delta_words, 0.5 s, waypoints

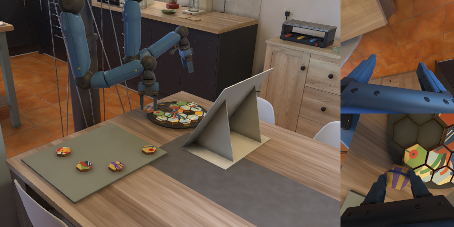R -88 756 1641, 0 100 -1, 100 0 2, 53. L 125 704 2101, 21 97 7, -29 0 96, 94. Base. Camera 1568, 1 43 90, 100 -3 0

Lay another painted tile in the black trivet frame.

R right 77 down 3 away 116 tipaway 1 ccw 31 close 10 L right 0 B500500500
